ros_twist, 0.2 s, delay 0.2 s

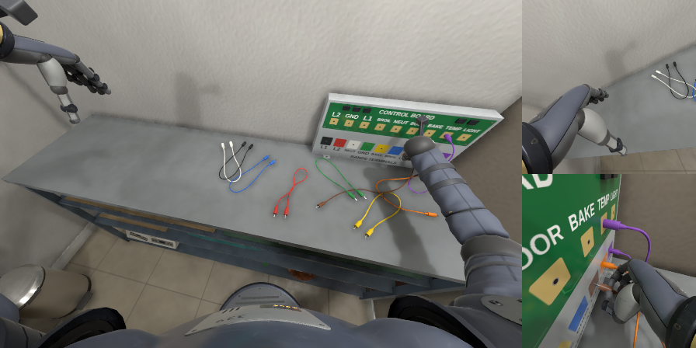R 590 -626 70, 52 -14 -84, -25 -97 0, 1, tips 17 36 106, 18 57 109, 7 45 63, -10 43 55, -22 42 50. L 506 366 388, 0 0 -100, -100 0 0, 96, tips 15 12 123, 21 -106 124, 4 -106 125, -13 -107 122, -28 -104 102. Base. Head -2 52. Camera 125 -3 596, 62 -2 -79, -3 -100 0

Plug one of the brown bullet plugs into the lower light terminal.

right_twist: {linear: {x: 0.011, y: -0.001, z: 0.013}, angular: {x: 0.00, y: 0.00, z: 0.00}}
right_gripper: {position: 0.000}
right_thumb: {thumb_x: -0.008, thumb_y: -0.020, thumb_z: 0.025}
right_index: {index_x: -0.006, index_y: 0.014, index_z: 0.021}
right_middle: {middle_x: 0.000, middle_y: 0.000, middle_z: 0.000}
right_ring: {ring_x: 0.000, ring_y: 0.000, ring_z: 0.000}
right_little: {little_x: 0.000, little_y: 0.000, little_z: 0.000}
left_twist: {linear: {x: 0.000, y: 0.000, z: 0.000}, angular: {x: 0.00, y: 0.00, z: 0.00}}
left_gripper: {position: 0.096}
left_thumb: {thumb_x: 0.000, thumb_y: 0.000, thumb_z: 0.000}
left_index: {index_x: 0.000, index_y: 0.000, index_z: 0.000}
left_middle: {middle_x: 0.000, middle_y: 0.000, middle_z: 0.000}
left_ring: {ring_x: 0.000, ring_y: 0.000, ring_z: 0.000}
left_little: {little_x: 0.000, little_y: 0.000, little_z: 0.000}
cmd_vel: {linear: {x: 0.000, y: 0.000}, angular: {z: 0.00}}
head: {pan: 0.00, tilt: 0.00}
